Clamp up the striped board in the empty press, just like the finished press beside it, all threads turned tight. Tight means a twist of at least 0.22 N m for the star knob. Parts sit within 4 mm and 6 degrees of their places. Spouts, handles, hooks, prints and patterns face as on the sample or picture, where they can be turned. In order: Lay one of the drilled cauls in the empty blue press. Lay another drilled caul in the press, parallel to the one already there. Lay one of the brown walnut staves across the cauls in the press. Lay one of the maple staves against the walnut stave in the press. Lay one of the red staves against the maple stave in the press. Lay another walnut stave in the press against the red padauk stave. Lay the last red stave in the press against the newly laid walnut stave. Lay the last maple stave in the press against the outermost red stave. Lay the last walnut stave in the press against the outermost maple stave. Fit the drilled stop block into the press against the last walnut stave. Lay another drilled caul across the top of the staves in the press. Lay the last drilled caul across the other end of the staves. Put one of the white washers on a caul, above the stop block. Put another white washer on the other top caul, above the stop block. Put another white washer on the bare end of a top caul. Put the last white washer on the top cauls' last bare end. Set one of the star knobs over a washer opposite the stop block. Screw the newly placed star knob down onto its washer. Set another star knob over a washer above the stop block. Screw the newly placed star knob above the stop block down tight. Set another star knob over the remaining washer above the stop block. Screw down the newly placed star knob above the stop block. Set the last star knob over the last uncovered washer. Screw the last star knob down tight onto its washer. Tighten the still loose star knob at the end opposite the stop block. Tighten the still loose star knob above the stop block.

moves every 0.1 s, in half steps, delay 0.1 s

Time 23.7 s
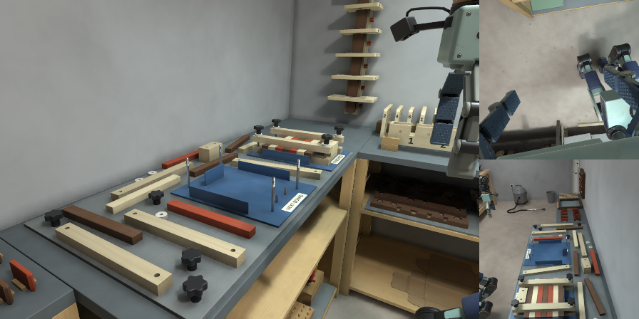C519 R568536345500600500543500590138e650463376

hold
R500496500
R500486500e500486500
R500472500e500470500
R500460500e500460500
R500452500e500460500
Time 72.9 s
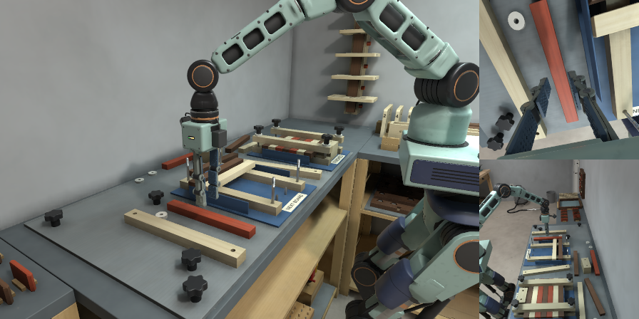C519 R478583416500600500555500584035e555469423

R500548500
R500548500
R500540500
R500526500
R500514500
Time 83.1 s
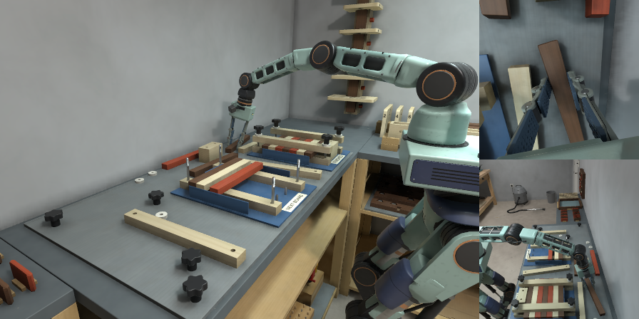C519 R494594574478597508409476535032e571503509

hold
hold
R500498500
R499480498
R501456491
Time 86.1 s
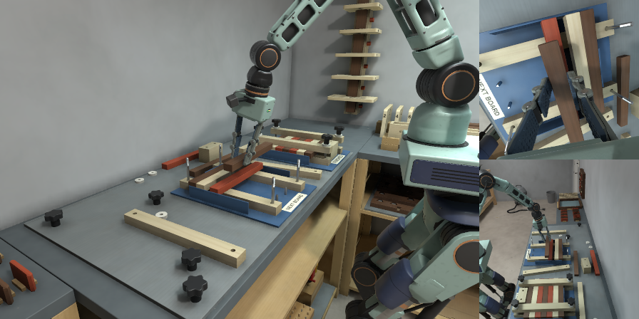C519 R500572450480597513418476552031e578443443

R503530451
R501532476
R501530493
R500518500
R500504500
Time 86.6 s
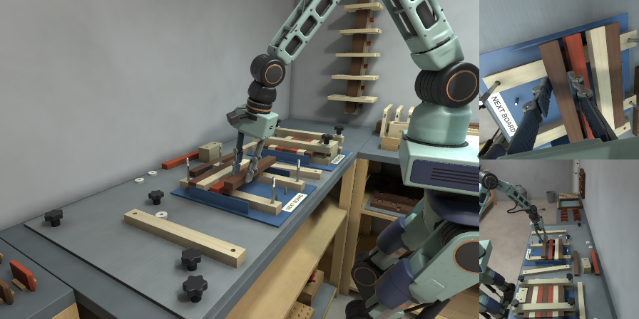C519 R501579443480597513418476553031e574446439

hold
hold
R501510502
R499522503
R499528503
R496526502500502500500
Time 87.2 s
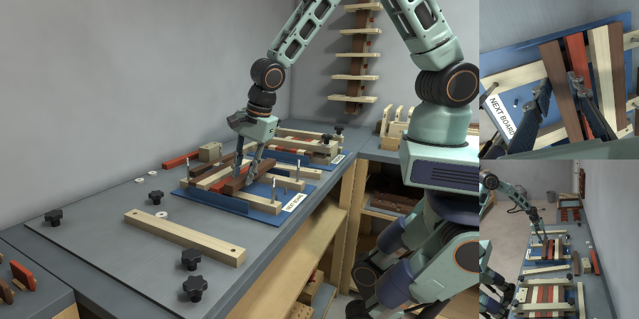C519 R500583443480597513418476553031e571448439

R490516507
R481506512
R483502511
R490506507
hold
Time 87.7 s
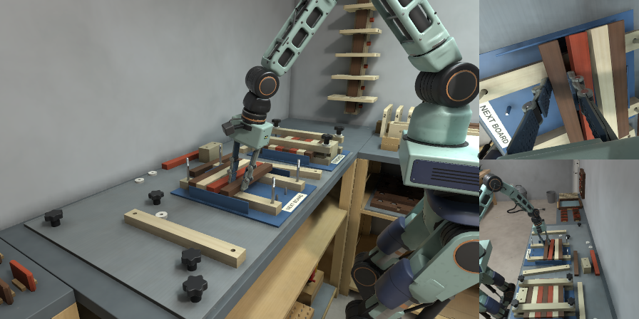C519 R497586445480597513419476553031e568451440

R498502501
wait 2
R498504501500500500510
R498504501500500500506
hold
R500500500
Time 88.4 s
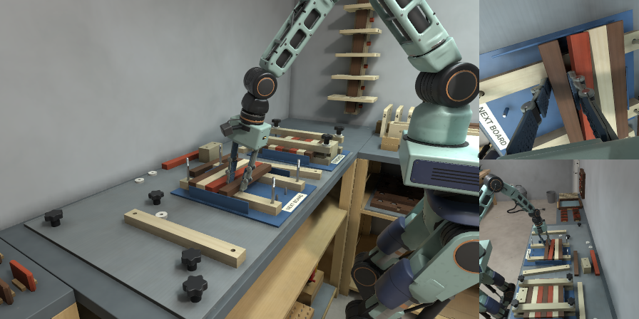C519 R497586446481597513419477553037e568451440

R500490500
R500474500
R500452500
R502430499
R500418500
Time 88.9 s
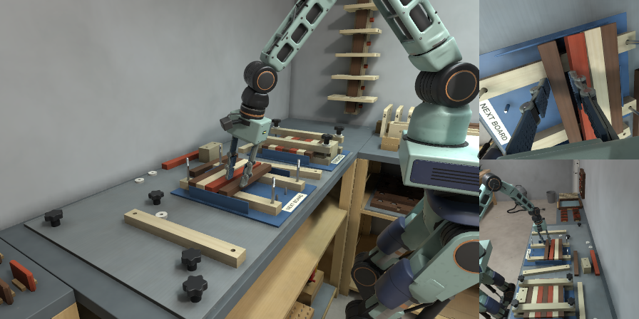C519 R497581446480597513419476553037e571449441

R500414500
R500428500
R498448501
R498470501
R500488500
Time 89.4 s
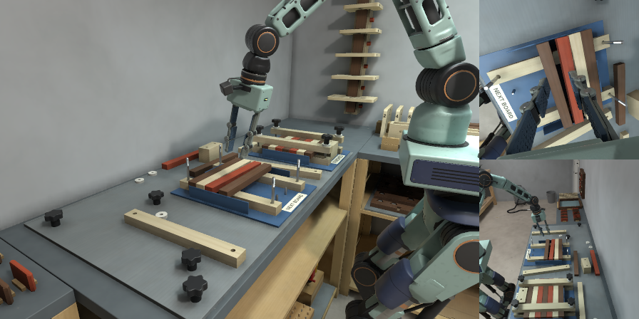C519 R497561446480597513419476553037e582441442

hold
hold
hold
B500502500
B501503500
B501503500
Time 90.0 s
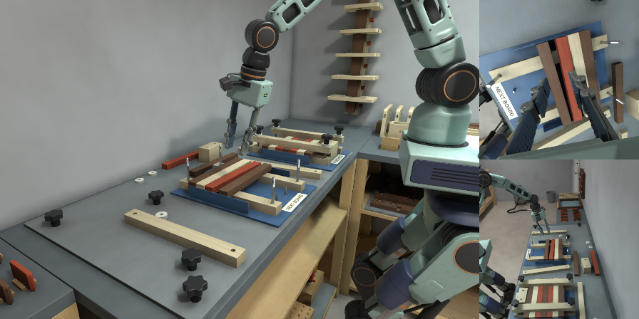C519 R497559445480597513419476553037e582441442

hold
hold
R491498519501500502503
R479498542
R465502567501500502500
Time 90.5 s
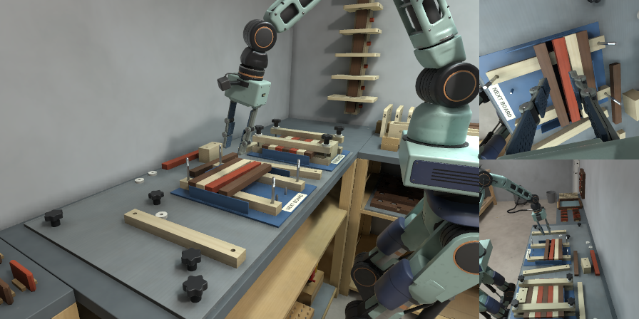C519 R494559449480597514419476553040e581441443

R455508584502500504500
R451512595504500505500
R450514597
R449514595502500506500
R451516595502502506500
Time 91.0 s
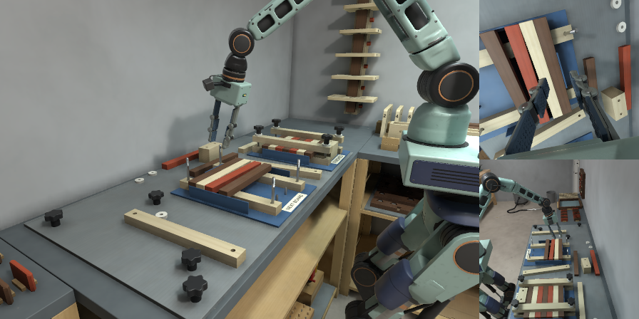C519 R482562471478596515419473553040e573447451

R451516595504502505500
R448518594504500505500
R450518593502500506500
R450518593503500507500
R449518591505500507500
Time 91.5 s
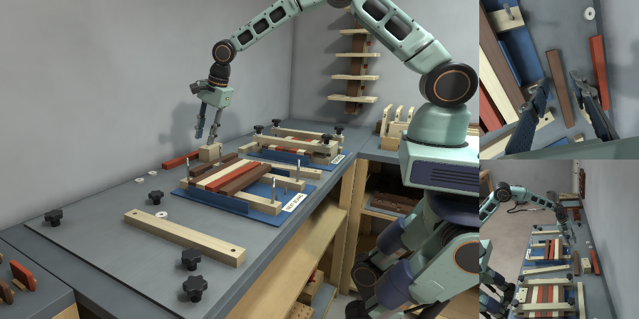C519 R469567497474595517421469553040e564459464

R450520593504500505500
R451524595504500505500
R452526592503500507500
R457530577
R464536563504500505500
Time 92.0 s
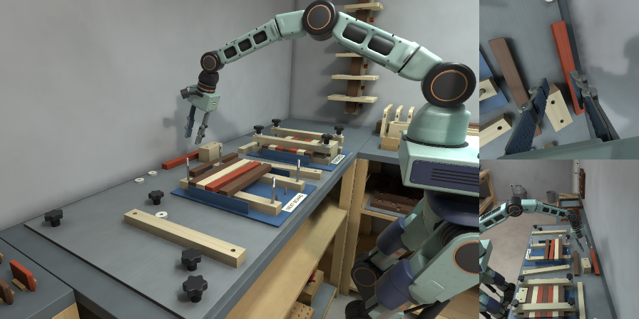C519 R455574524470593520422464552040e554484479

R476542536
R490540513
R498522501
hold
hold
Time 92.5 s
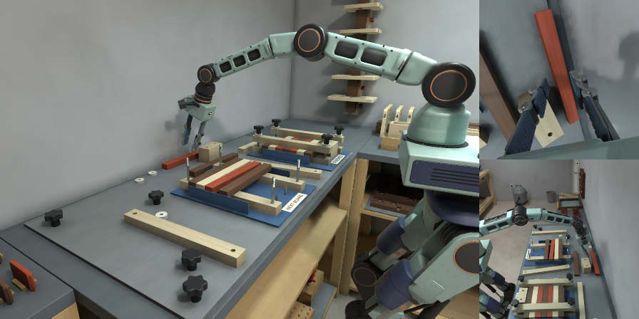C519 R452582529469593521423463551040e551493481

R500500500
R498504501
R494518502
R489532505
R484544509
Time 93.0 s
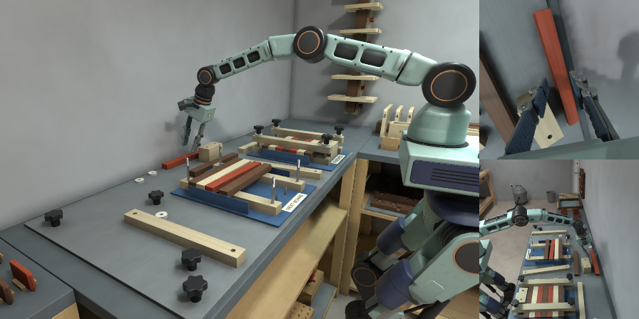C519 R450585530469593521423463551040e550497481

R482548510498500501500
R486540508
R490526507
hold
R498504501
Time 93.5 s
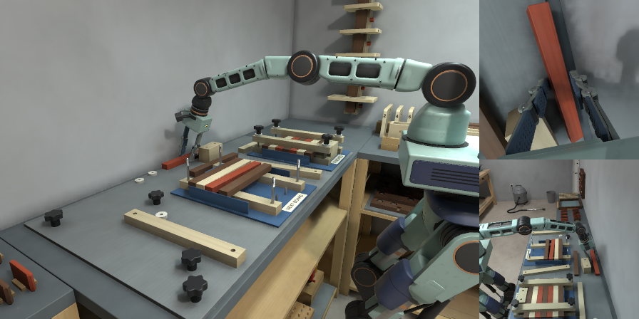C519 R447594532469593520423463551040e547511481

hold
hold
R501500502500500500460
hold
hold
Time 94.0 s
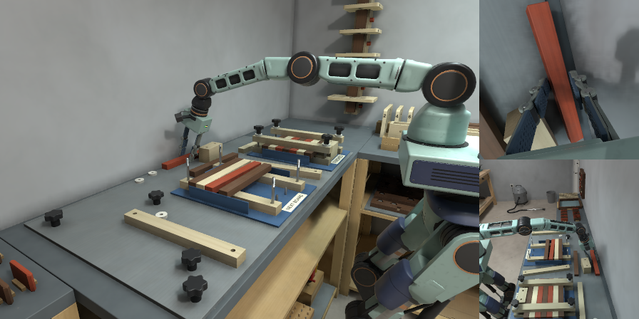C519 R447594532469593520423463551032e547511481

hold
hold
hold
R499488498
R499468498
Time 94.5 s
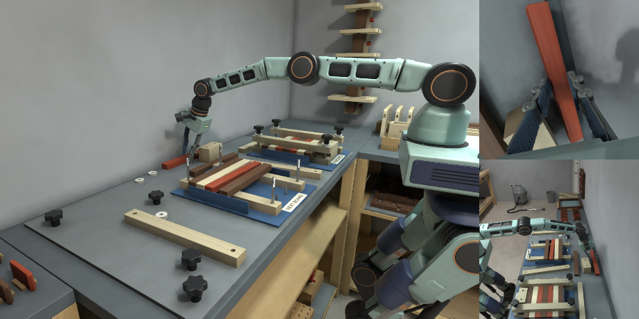C519 R447594532469593520423463551031e547511481

R503440497
R511416489
R521412474
R537430454
R550448438
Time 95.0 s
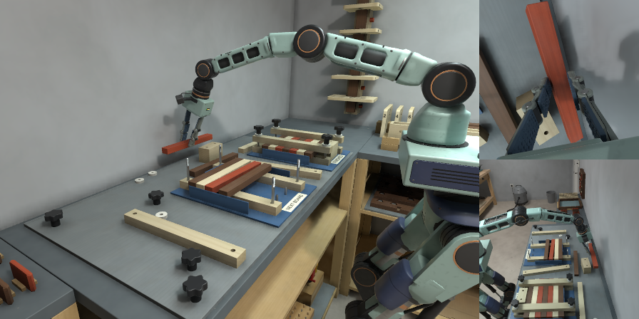C519 R450576528468593521423462551031e551494480

R558458428
R563464423
R565468423
R564470421
R564474421
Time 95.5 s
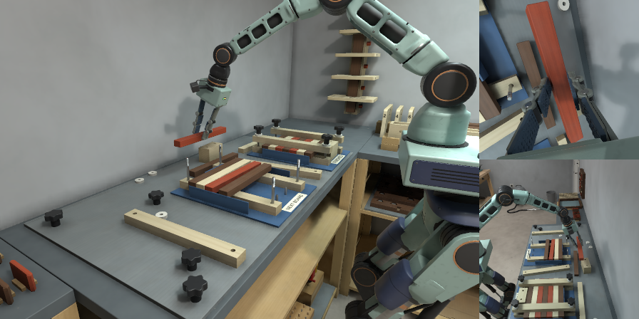C519 R468564506468592521423462551031e566459468

R566480420
R566490420
R567502417
R565512418499498498500
R565516418
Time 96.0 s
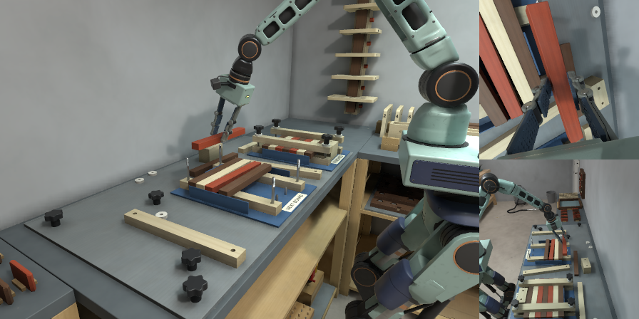C519 R486562483468592520423462551031e578444454

R565520418
R563522419
R564524421
R565524423
R563526423
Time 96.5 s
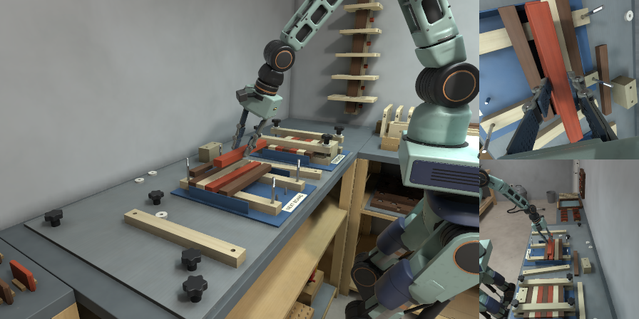C519 R504568461468592520423462551031e586438441

R557528430
R543530447
R525532468
R511534485
R503528497499500498500
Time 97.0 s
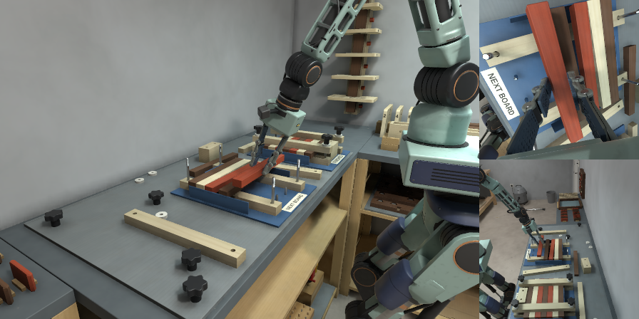C519 R514576449468593520423462551031e587438432

hold
R500502500
hold
hold
R496510502
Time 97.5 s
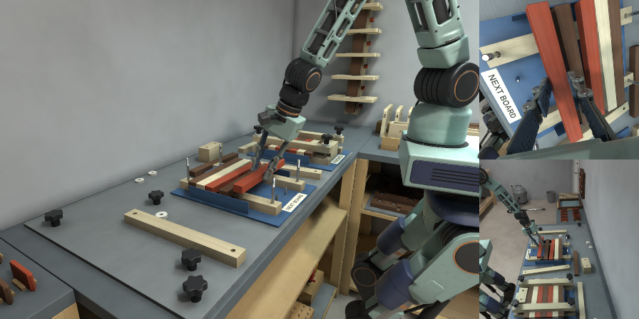C519 R514579449469593520422463551031e584440430

R495520504502500499500
R490522507
R484516509
R479508513
R477502516
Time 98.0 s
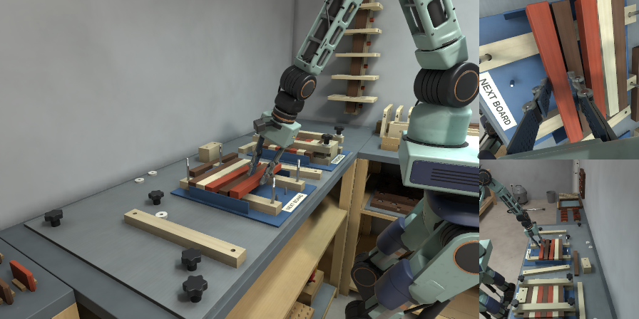C519 R511583451469593521422463551031e579443429

R478500516
R485498511
R500500500
R511504491
R511510491
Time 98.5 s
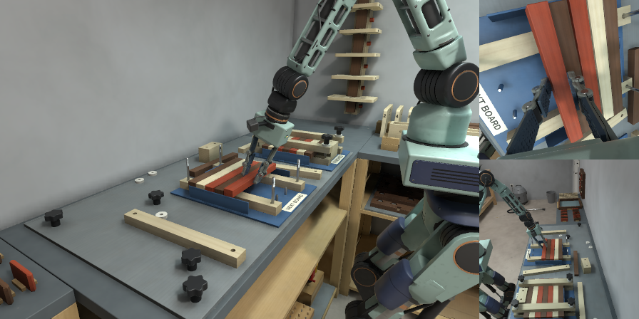C519 R508584453469593521422463551031e577444432

R506514498
hold
R500502500
hold
hold
R500502500499500498510
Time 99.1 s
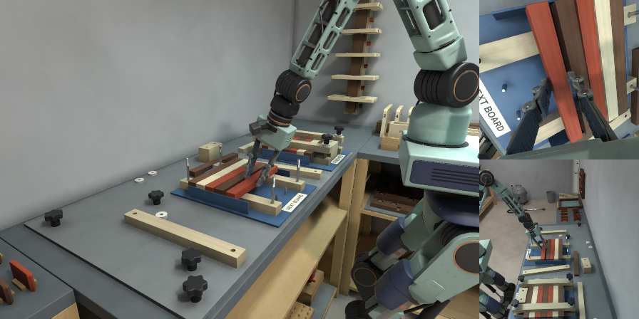C519 R509585452469593521422463551031e576445429

R500502500499500498506
R500502500
hold
R500488500
R501466502
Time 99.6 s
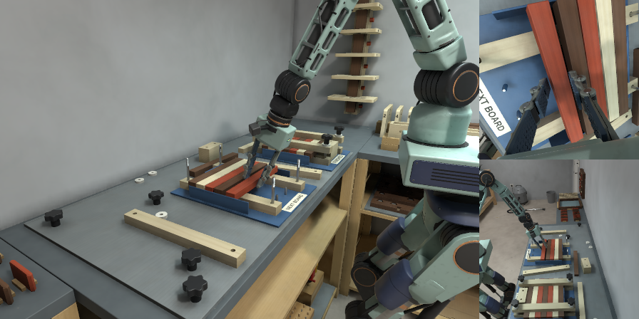C519 R509585452470593520422463551037e577444430

R502452514
R501450539501500497500
R501458569500502494500
R502470592498502490500
R504478607498502490500
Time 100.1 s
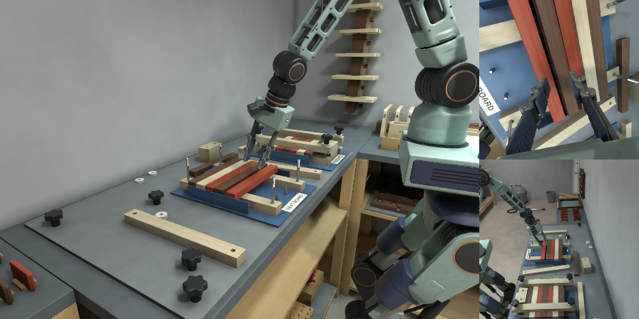C519 R510573466474594520421467552037e584439445

R505480609498502490500
R506480606498500490500
R504480611498500490500
R505482609498502490500
R505484609500502489500
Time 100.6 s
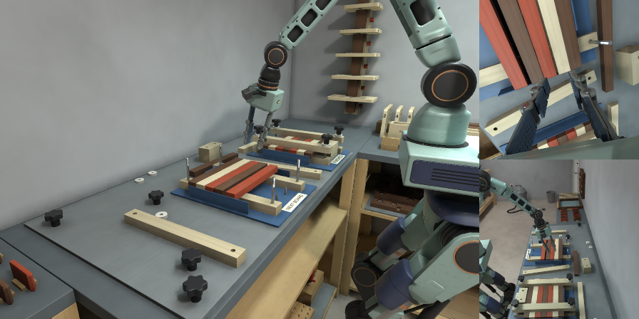C519 R511568493482597518419475553037e586441459

R504484607501502491500e489520541
R504484607501502491500
R505484609500502489500
R504484611498502490500
R503486610499502492500
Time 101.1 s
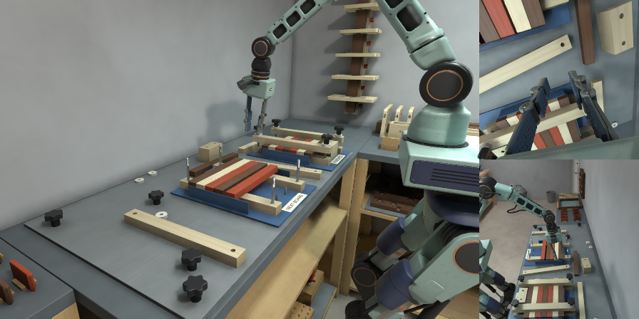C519 R512563526493598517418485555037e583449476

R505486609501502491500
R505486609501502491500
R505488609501502491500
R506492611500502489500
R502500612500502489500
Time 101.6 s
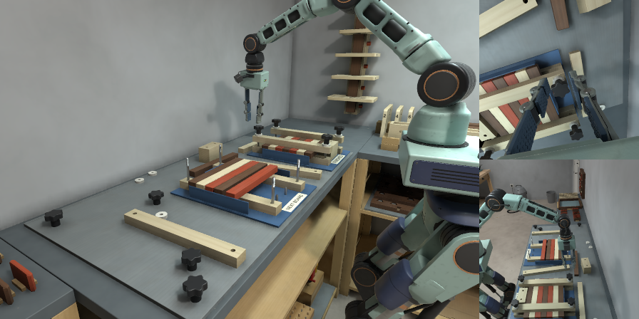C519 R514560553502599515418493556037e578460488

R501516600501502491500
R501534580500502494500
R502558560
R499582544502500499500
R498584531504500498500
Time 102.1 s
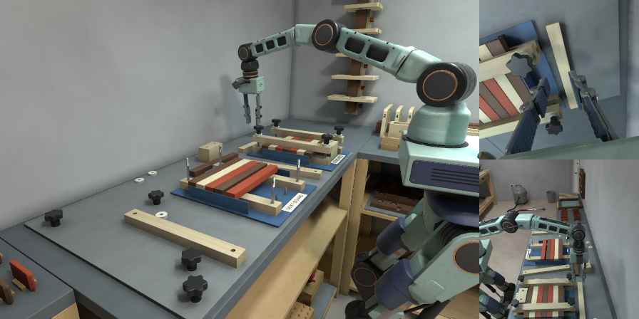C519 R515572576509599513418500558037e570492504

R497568519
R497540508502500499500
R499514503
hold
hold
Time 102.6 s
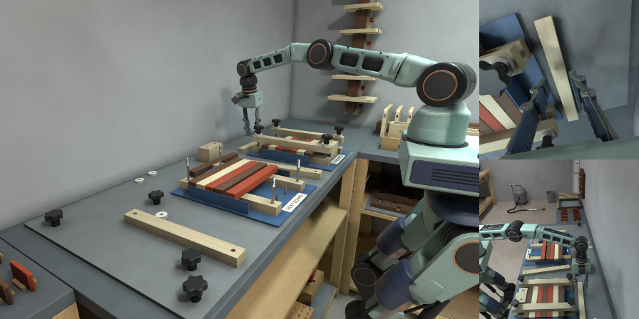C519 R515582578510598514418500558037e568501505

hold
hold
R501518502500500500503
R501536502
R502550504
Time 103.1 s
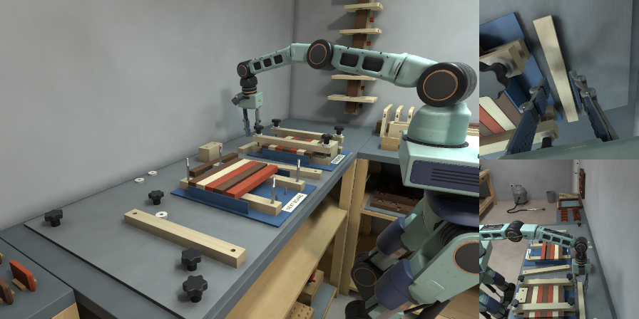C519 R515585578510598514418500558040e568501506

R502548504
R502540504
R501528502
R501514502
hold
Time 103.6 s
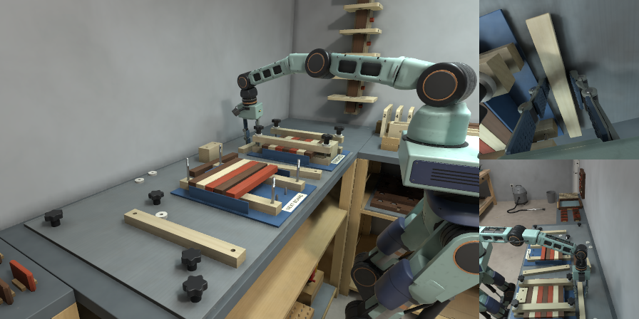C519 R515595579510598514418500558040e567508507

R500500500
hold
R500500500500500500460
hold
hold
hold
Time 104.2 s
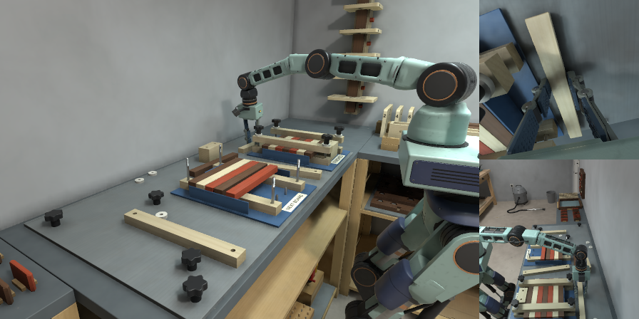C519 R515595579510598514418500558030e567509507

hold
hold
R499496498
R499476498
R498450496
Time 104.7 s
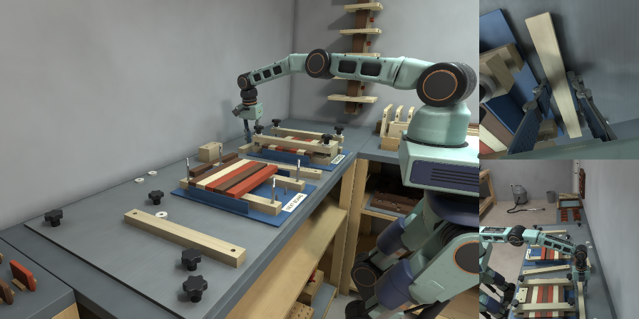C519 R515594579510598514418500558029e567507506

R501420491
R501400487
R500388485
R500394480
R501420467
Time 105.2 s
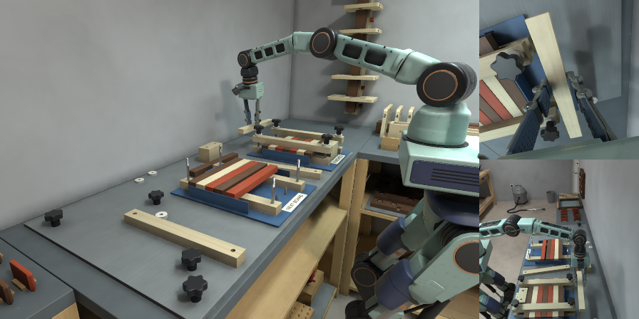C519 R515570576510598515418500558029e569493504

R500444450
R500468422
R501484400
R503494388500498500500
R503496388
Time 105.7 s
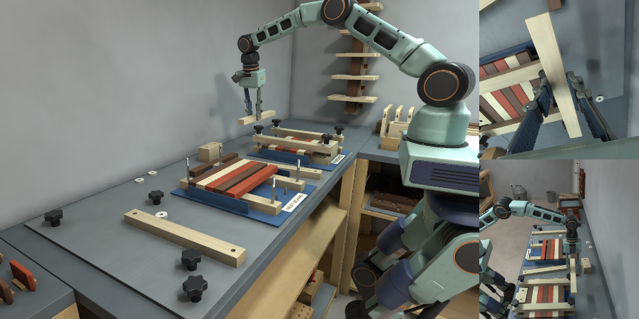C519 R515559556510598515418499557029e573470493

R501498389
R500498387
R503504388
R503508390497498499500
R502514391
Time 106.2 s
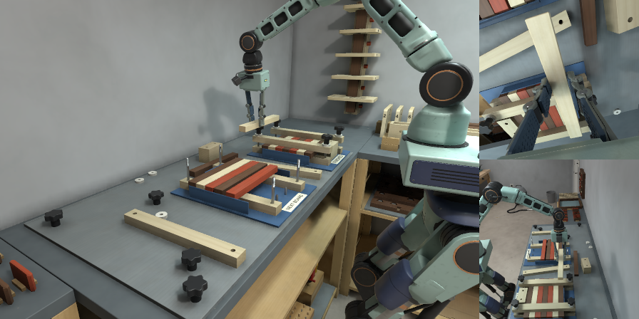C519 R515560523509598515417499556029e578451475

R500516392
R500516392
R502516391
R502516391499498498500
R502518391
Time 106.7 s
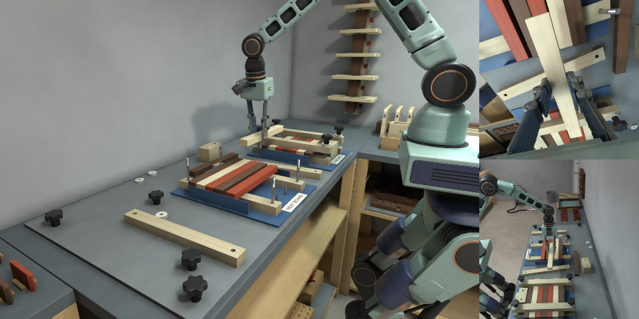C519 R516565492510598515417500556029e579446462

R502518393
R502518391
R501518389
R500520392500498500500
R500522393
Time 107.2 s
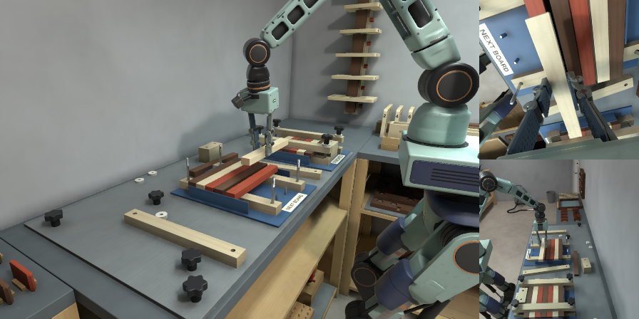C519 R516570462510598515417500555029e577445451

R502524397
R503526414
R501528441
R500532470
R500530489
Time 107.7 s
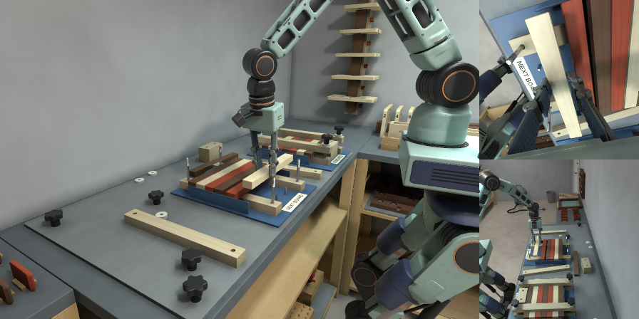C519 R516578443510598515416500555029e572447443

R500518500
hold
hold
hold
R498508501500498500500
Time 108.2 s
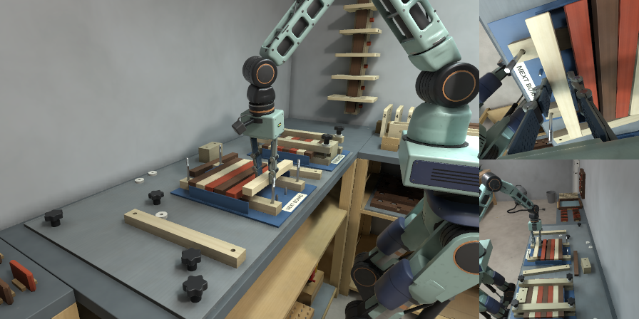C519 R516580443510598515416500555029e571448444

R496520502
R494524502
R494522502
R490516507
R487510510
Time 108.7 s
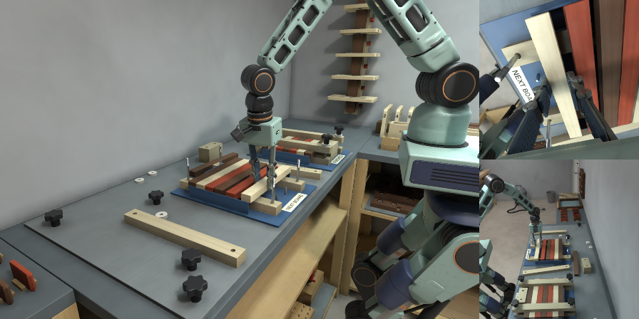C519 R515586444509598515416500554029e567452444

R489506509
R492506506
hold
hold
R498504501
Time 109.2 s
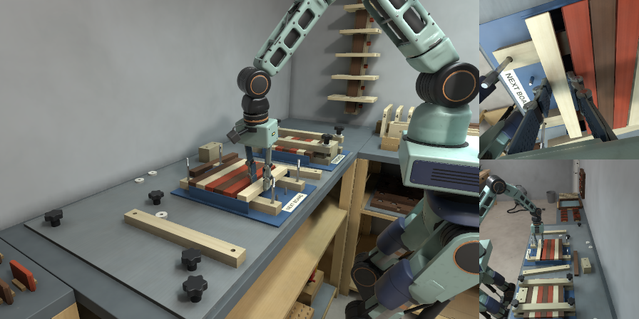C519 R513586445509598515416499554029e566453444

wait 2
R502500499499500498500
R502500499498500496500
hold
R498502501
hold
